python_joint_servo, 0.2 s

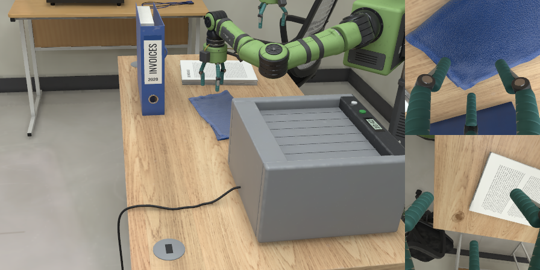R joints 118 1 -105 73 -59 86 -113, 474 54 225, 0 0 -100, 0 100 0, 102. L joints 60 61 -50 89 76 -104 73, 483 396 86, -2 1 -100, -79 61 2, 67. Torso joints 598. Camera -484 1851 839, 50 -72 -48, -81 -58 4
right.servo_j([2.058, 0.023, -1.838, 1.273, -1.031, 1.494, -1.979])
right.gripper.move(0.102)
left.servo_j([1.055, 1.069, -0.877, 1.554, 1.318, -1.811, 1.281])
left.gripper.move(0.067)
torso.move(0.598)

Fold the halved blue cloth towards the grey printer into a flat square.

left.servo_j([1.151, 0.822, -0.957, 1.333, 1.196, -1.880, 1.357])
